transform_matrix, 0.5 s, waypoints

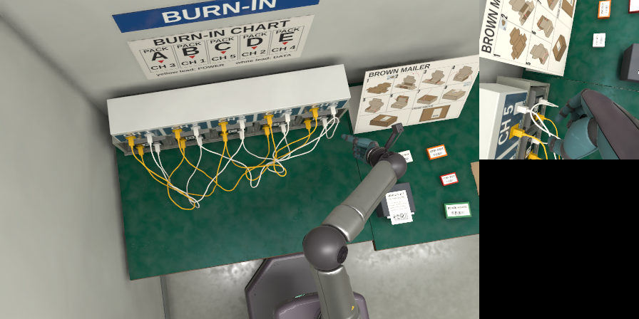R 626 -158 264, 60 60 -52, 0 -65 -76, 13, tips 14 27 124, 15 67 126, 6 43 74, -10 40 66, -22 39 59. Base. Camera 363 250 1581, 18 -3 -98, -16 -99 0
matrix: 0.797 -0.005 0.604 0.626 -0.461 -0.651 0.603 -0.158 0.390 -0.759 -0.521 0.264; gripper: 0.013; thumb: 0.014 0.027 0.124; index: 0.015 0.067 0.126; middle: 0.006 0.043 0.074; ring: -0.010 0.040 0.066; little: -0.022 0.039 0.059
base: 0.000 0.000 0.000

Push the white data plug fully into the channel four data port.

matrix: 0.777 -0.005 0.629 0.650 -0.150 -0.973 0.177 -0.055 0.611 -0.232 -0.757 0.273; gripper: 0.014; thumb: 0.015 0.027 0.124; middle: 0.006 0.043 0.073; little: -0.022 0.040 0.059
